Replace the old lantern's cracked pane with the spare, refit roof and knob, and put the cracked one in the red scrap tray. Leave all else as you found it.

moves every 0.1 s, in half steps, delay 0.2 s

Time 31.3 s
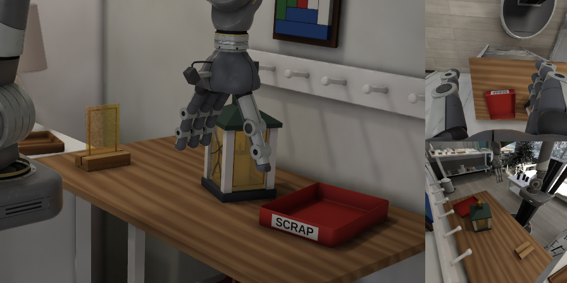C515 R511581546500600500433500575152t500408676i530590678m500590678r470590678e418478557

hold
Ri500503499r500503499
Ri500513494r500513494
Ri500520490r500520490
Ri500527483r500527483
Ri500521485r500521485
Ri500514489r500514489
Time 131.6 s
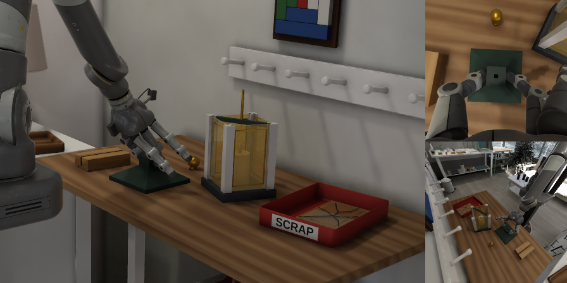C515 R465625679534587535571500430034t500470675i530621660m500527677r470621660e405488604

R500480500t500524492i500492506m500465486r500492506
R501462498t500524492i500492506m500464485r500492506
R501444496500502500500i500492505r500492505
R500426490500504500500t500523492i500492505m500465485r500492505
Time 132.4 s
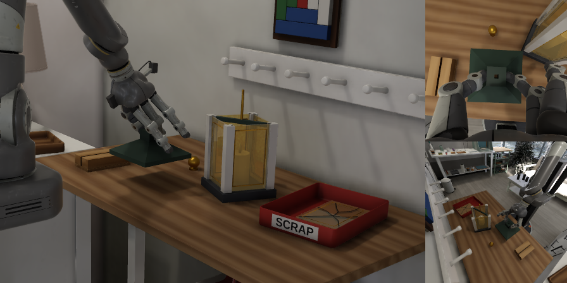C515 R465602675536587533567500426033t500471675i530603673m500527677r470603673e406480583

R520406468497512500500t500519493i500496502
R529408469499514502500i500496501r500498501
R538410471499514502500
R550416478498512499500
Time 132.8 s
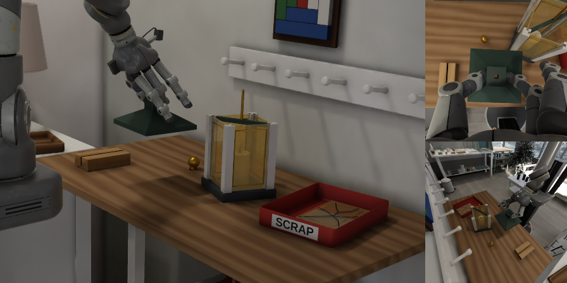C515 R471579667539588529559500419033t500471675i530595676m500527677r470598675e408478566

R561422487498512499500
R572428496500514500500
R580436502500514500500
R586448507498512499500
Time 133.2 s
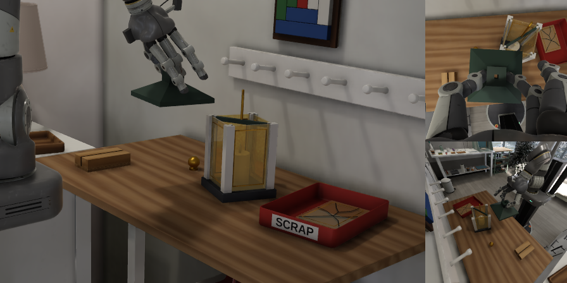C515 R483563664541588525552500414033t500471675i530594676m500527677r470598676e408477563

R590456512500512497500
R593466512501512498500
R596472507501512498500
R592486503501510498500
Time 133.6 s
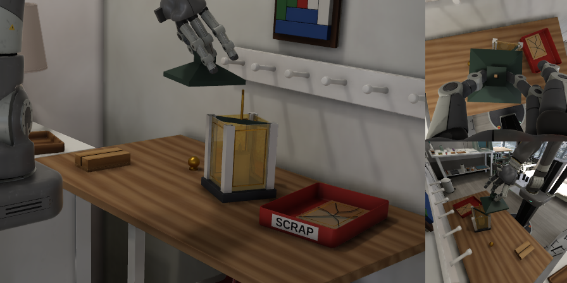C515 R503553666543588521544500410033t500471675i530594676m500527677r470598676e410479576

R580500499501508498500
R556514496
R531524496
R512524497
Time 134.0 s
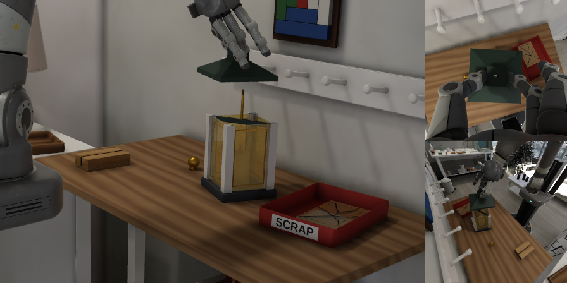C515 R520553666544588518538500408033t500471675i530594676m500527677r470598676e415483589

R503512500
R500504500500502497500
hold
hold
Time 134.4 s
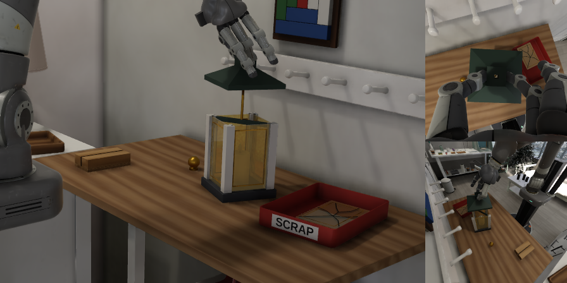C515 R522557666546587518537499407033t500471675i530594676m500527677r470598676e416483590

hold
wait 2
R498514499
R498530499
R500540500
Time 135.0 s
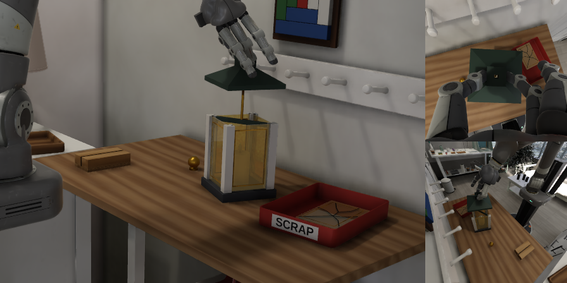C515 R522558666546587518537499407033t500471675i530594676m500527677r470598676e416483590

R500540500
R498536499
R498528499
R498524499
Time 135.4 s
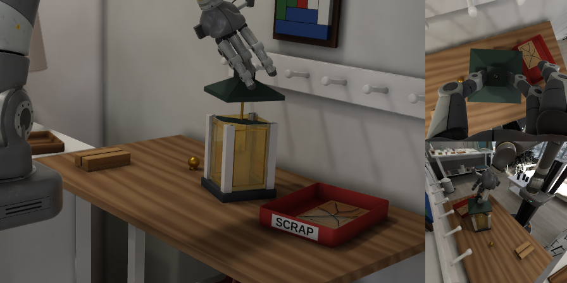C515 R522566666546587518537499407033t500471675i530594676m500527677r470598676e416484592

R500522500
R500522500
R500524500
R500524500
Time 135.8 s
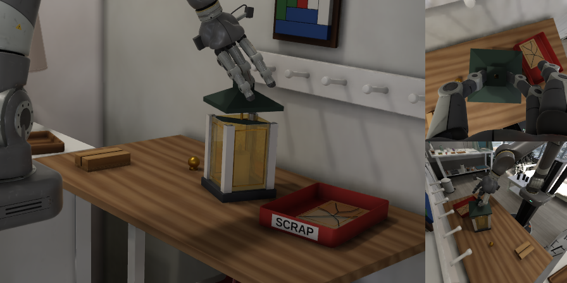C515 R522572666546587518537499407033t500471675i530594676m500527677r470598676e417484593

R500524500
R500522500
R498520499
R498516499
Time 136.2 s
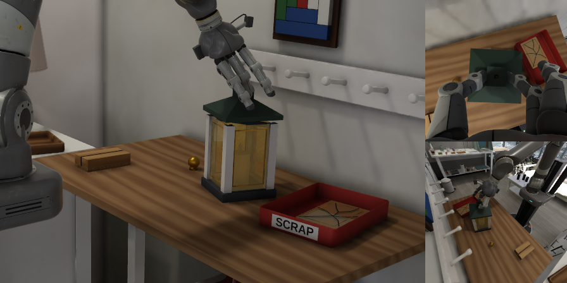C515 R522577666546587518537499407033t500471675i530594676m500527677r470598676e417485595

R500512500
R500508500
hold
hold
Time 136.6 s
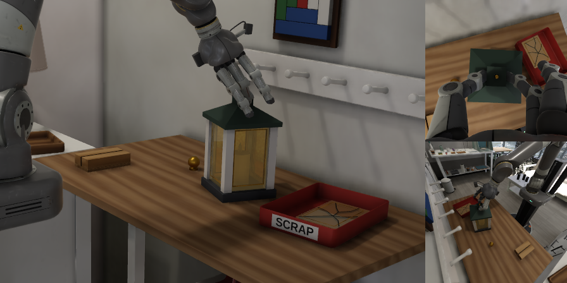C515 R522580666546587518537499407033t500471675i530594676m500527677r470598676e418485596

Rt500510497m500484495
Rt500499500m500499500
Rt500499500m500501500
Rt500498500m500502500
Rt500497500m500503500
Rt500494500i500509496m500506500r500508496
Rt500493500i500519490m500506500r500516491
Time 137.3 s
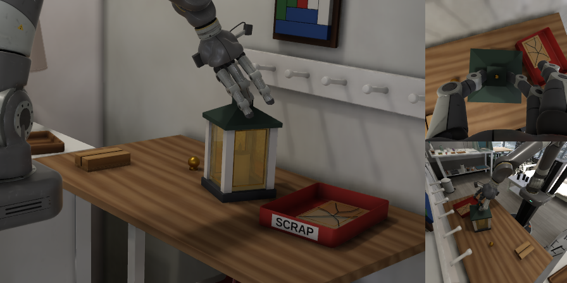C515 R522581666546587518537499407039t500468675i530594676m500531678r470598676e418485596

Ri500518490r500516490
Ri500516490r500511492
Rt500499501i500512491r500505496
R500490500i500510492r500507495
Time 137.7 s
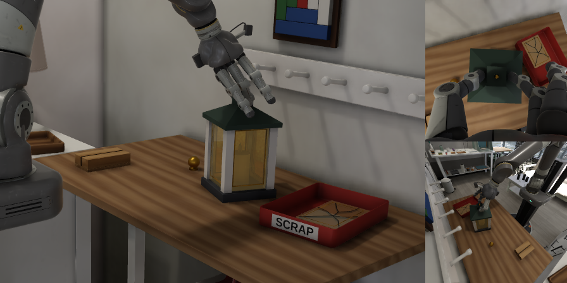C515 R522581666546587518537499407051t500462675i530614665m500536678r470612667e418486596

R500472500
R495454506500496500500i500504497
R485438519497492500500r500507494
R474444530492486501500r500506494
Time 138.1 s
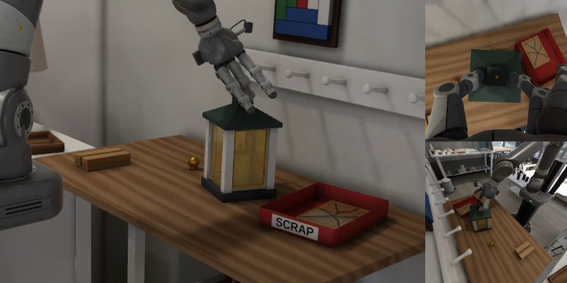C515 R521575666546587518539499408052t500461676i530624657m500536678r470618663e417485594

R465470538486476502500
R462490539482470501500
R464496533482468501500
R464498530483468502500
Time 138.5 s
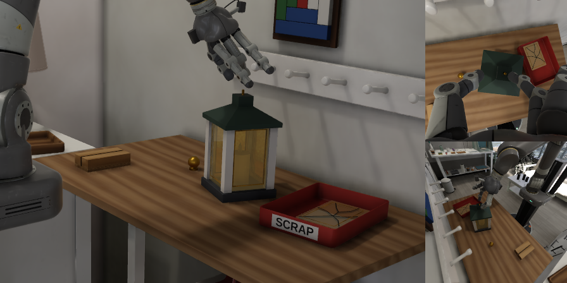C515 R515567673543589518551493414052t500462676i530625657m500536678r470623658e416485594

R464500530483468502500r500501500
R462504529482468504500
R462506529485468503500
R463510527485468503500
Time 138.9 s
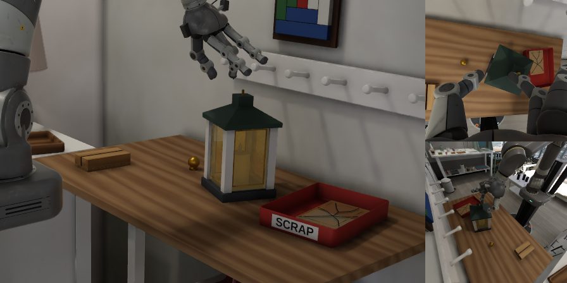C515 R506567680537592514573481434052t500462676i530625657m500536678r470626656e416486597

R465512526485468503500e497510520
R466516527486466505500
R466518527486466505500
R470522525488468503500
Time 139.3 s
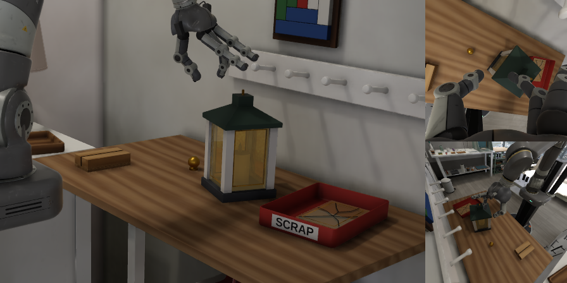C515 R498569686532594513586477454052t500462676i530625657m500536678r470625657e416488601

R473526527488468503500
R477530526489466504500
R482532524489466504500
R484532523489466504500
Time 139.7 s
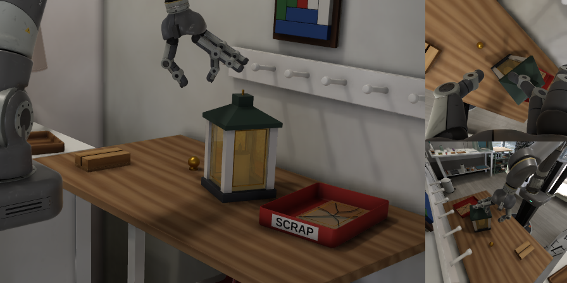C515 R491576693526596510596476484052t500462676i530625657m500536678r470625657e418490606

R487536523489466504500
R490540523491466505500
R496538522491466505500
R501540521491466505500
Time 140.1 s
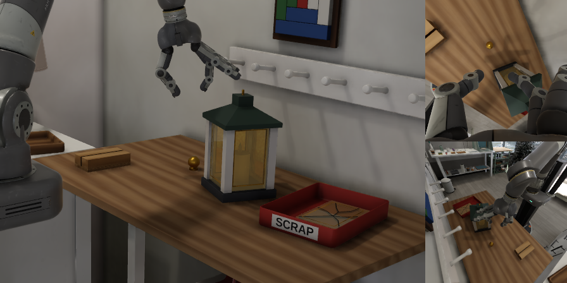C515 R488583697521597508597478509052t500462676i530625657m500536678r470625657e421495611

R501542521492466507500
R505542519492466507500
R506542518493466505500
R508542519493464505500
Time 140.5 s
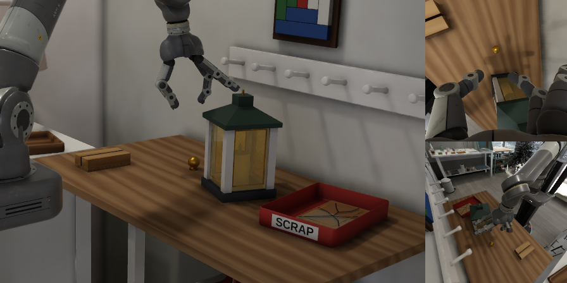C515 R488592702514599506592485536052t500462676i530625657m500536678r470625657e427501618

R509542517493464505500
R510544516495466506500
R512546514495466506500
R510546513495466506500
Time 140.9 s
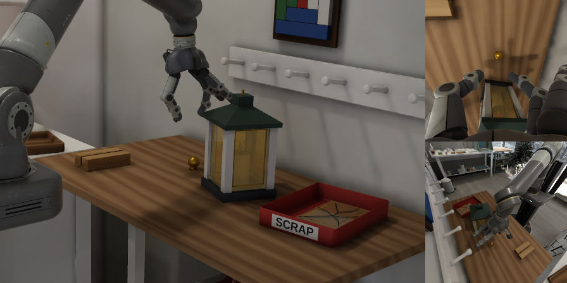C515 R490603706508600503577492563052t500462676i530625657m500536678r470625657e434508623

R510544513497466508500
R510544510498468506500
R508548509498472506500
R505548507499478504500
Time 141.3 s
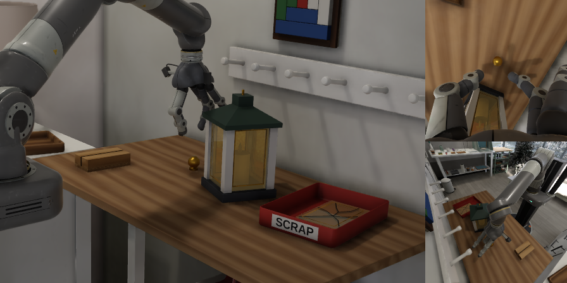C515 R492613709502600501558498582052t500462676i530625657m500536678r470625657e441516628

R505544504500488503500
R503530500500496500500
R500512500
R499504502
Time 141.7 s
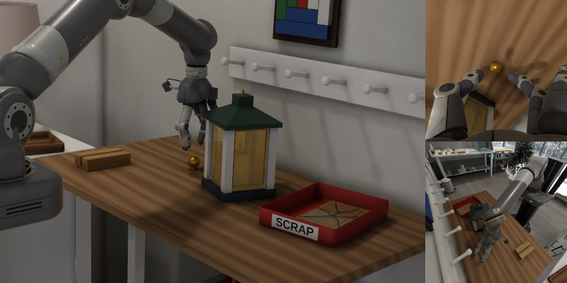C515 R493622710500600500549500587052t500462676i530625657m500536678r470625657e444522630

hold
R501500498
hold
hold
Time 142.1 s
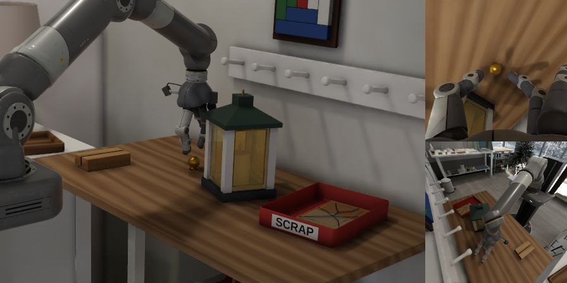C515 R493623710500600500548500587052t500462676i530625657m500536678r470625657e444522630

hold
R502518497
R504534495
R502542497
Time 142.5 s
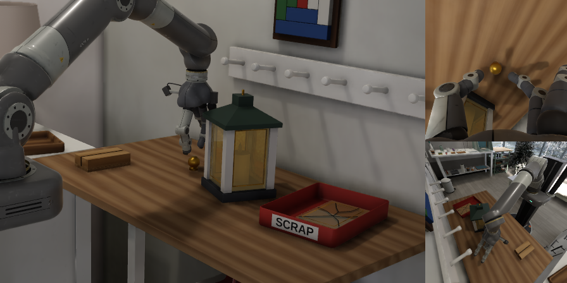C515 R493624710500600500549500587052t500462676i530625657m500536678r470625657e444522630

R503538500
R500532500
R500524500
R500512500
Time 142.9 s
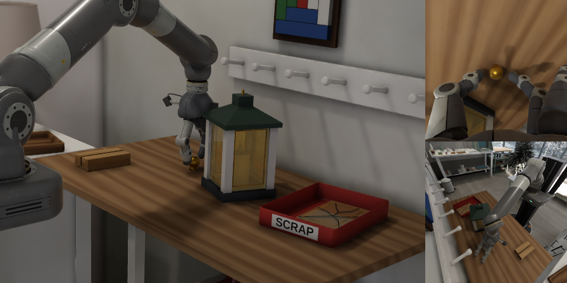C515 R494633710500600500549500587052t500462676i530625657m500536678r470625657e446526632

hold
hold
Rt500505500m500497501
Rt500512500m500489501
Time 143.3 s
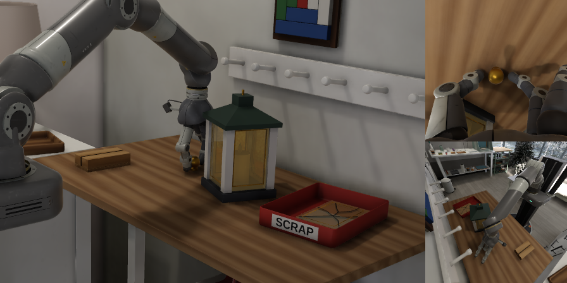C515 R494635710500600500549500587052t500462676i530625657m500536678r470625657e446526632

Rt500512500m500488500
Rt500504499m500495499
Rt500513496i500497502m500481494r500497503
Rt500522492i500493506m500469487r500493506
R500496500t500526490i500493506m500464484r500491508
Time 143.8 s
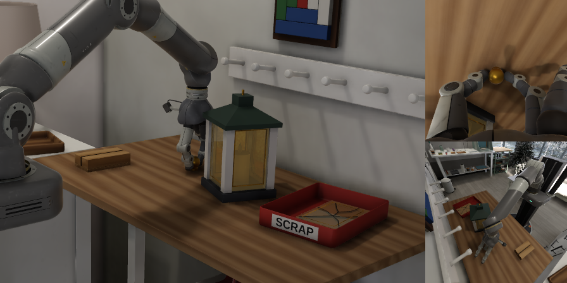C515 R494635710500600500549500587032t500472676i530624657m500526678r470625657e446526632

R500484500t500524491i500492506m500466485r500492506
R500466500500496500500t500522492i500492506m500468486r500492506
R501444498500488500500t500520493i500492506m500470488r500493505
R504432495500478500500t500518493i500492505m500472488
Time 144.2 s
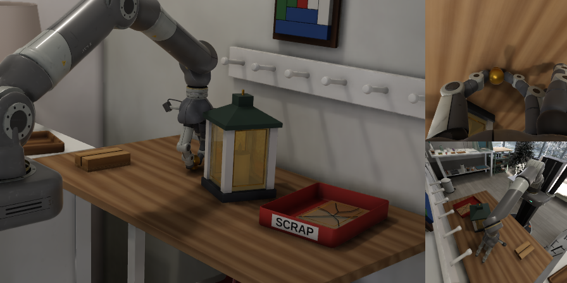C515 R494632710500600500548500588026t500475675i530615665m500524677r470613666e446525631

R505436494500470500500t500517494i500492505m500473489
R505448494499466502500m500474490r500501499
R506454492499464502500t500516494i500494503m500475490
R507456491500462500500
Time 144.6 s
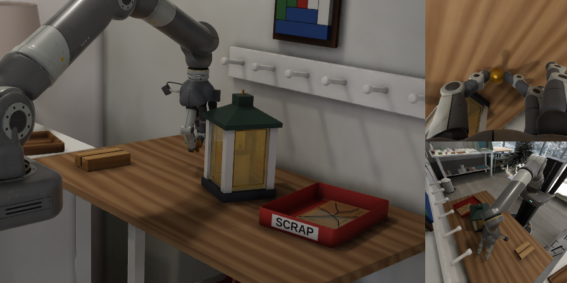C515 R494619709500600500531499595027t500475675i530606671m500524677r470606672e446520627

R507456488500464500500t500515495i500495502m500476491
R508456486500464500500i500495502
R510458485500464500500i500495502
R510458485500464500500
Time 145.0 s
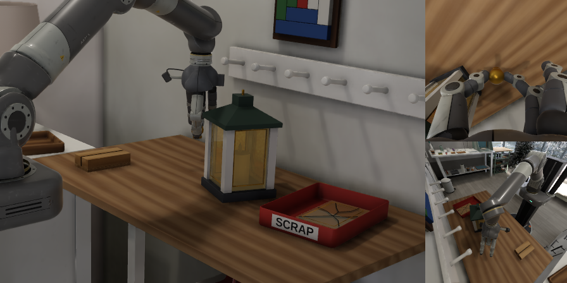C515 R496609706500600501503499600027t500475675i530599674m500524677r470603674e446516623

R511458483499464502500
R514460483500464500500
R515460481500464500500
R514462475498464499500
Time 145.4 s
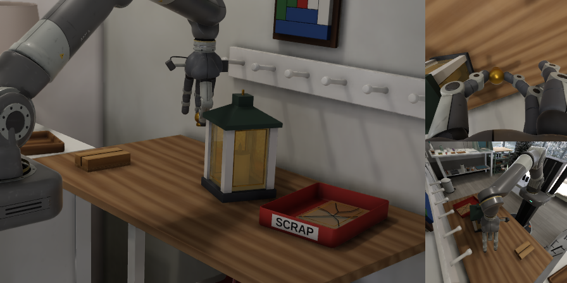C515 R498599703499600501474499597027t500474675i530596676m500524677r470603674e448512619

R516464477500464500500
R516464477499464502500
R517464475500464500500
R518466474500464500500
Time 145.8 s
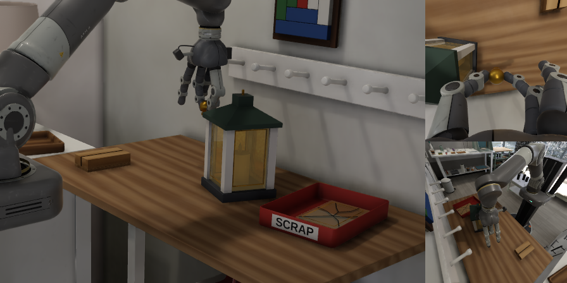C515 R501591698500600501448499585027t500474675i530595676m500524677r470603674e449509615

R517466472500464500500
R519470472498464499500
R519470472498464499500
R521470470500464500500
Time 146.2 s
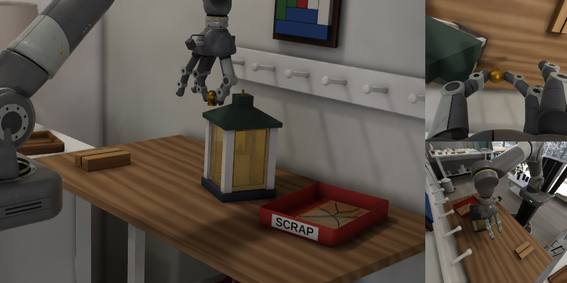C515 R505583692500600501426499567027t500474675i530595676m500524677r470603674e450506610

R522472469500464500500
R519472469499464502500
R521472470500464500500
R522472469500464500500
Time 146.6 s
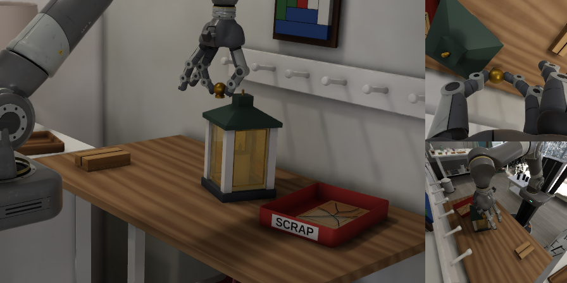C515 R511576684500600500408499540027t500474675i530595676m500524677r470603674e452504605

R520472468500464500500
R521474470500464500500
R522474469498464499500
R522472469500464500500
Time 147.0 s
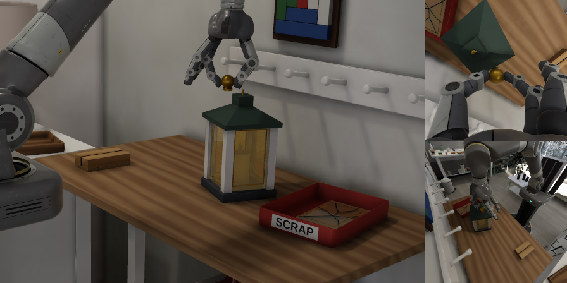C515 R515571678500600501401499516027t500474675i530595676m500524677r470603674e453502600

R522472466500468500500
R523476464499472502500e521500473
R523482467499482502500e535506462
R523488470500492500500e538510458
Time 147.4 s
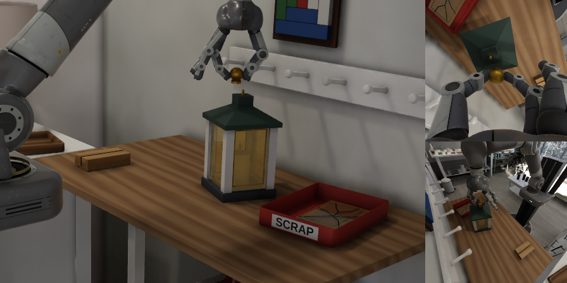C515 R520565671500600501401500489027t500474675i530595676m500524677r470603674e456501596

R512494481e524508473
Re509504492
R499502502
hold
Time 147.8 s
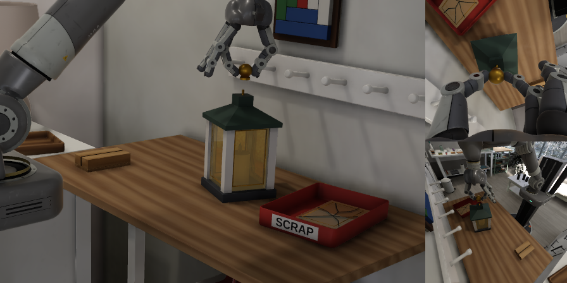C515 R523563666499600501402500483027t500474675i530595676m500524677r470603674e461502590

hold
hold
R499500502
hold
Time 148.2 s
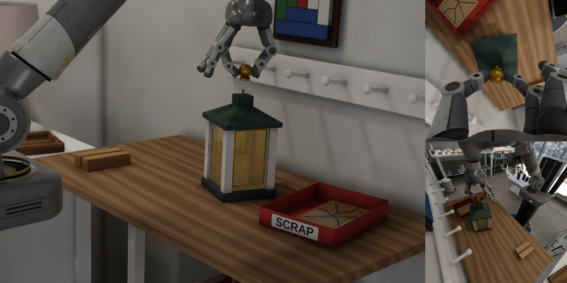C515 R523563666499600500401500483027t500474675i530595676m500524677r470603674e461502590

hold
R498512499
R497522500498500499500
R497522500
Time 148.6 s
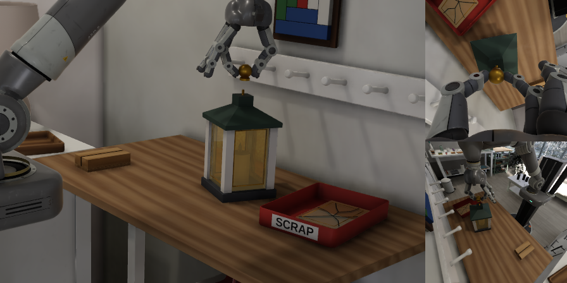C515 R523564666499600500401500483027t500474675i530595676m500524677r470603674e461502589

R497520500
R498514499
R500510500
R500510500
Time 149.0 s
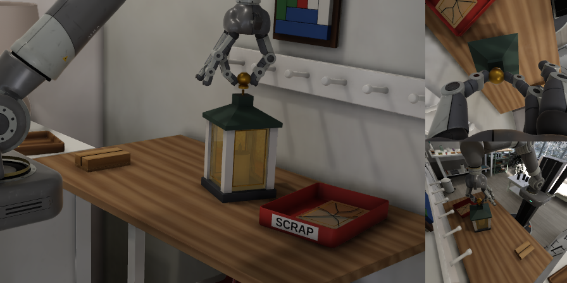C515 R523569666500600500401500483027t500474675i530595676m500524677r470603674e461502589

R500510500
R500510500
R500510500
hold
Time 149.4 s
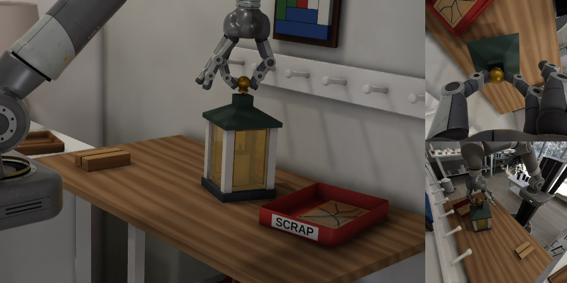C515 R523571666500600500401500483027t500474675i530595676m500524677r470603674e462502589

hold
R500502497500532500500
R500502497500566500500
R500502497500586500500
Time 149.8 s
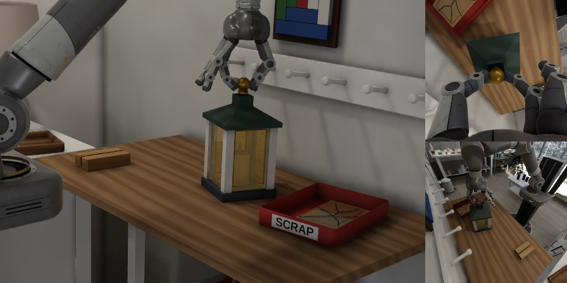C515 R523571666500600500400500500027t500474675i530595676m500524677r470603674e461502589

R500502497500596500500t500515495m500477492
R498502499500600500500
R498502499500600500500
R496502499500600500500
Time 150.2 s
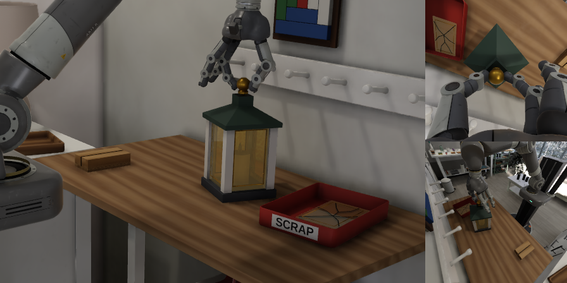C515 R523571666500600500419500559027t500474675i530595676m500524677r470603674e459501591

R496502499500602500500t500514495
R497502500500602500500e492496507
R497502500500600500500
R496502502500600500500
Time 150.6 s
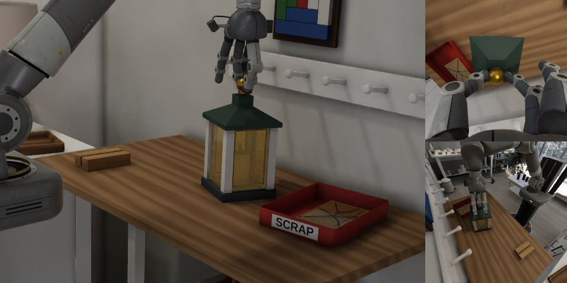C515 R523571666500600500484500599027t500474675i530595676m500524677r470603674e457500593

R496502502500602500500
R496502502500600500500
R496502502500600500500
R498502503500602500500
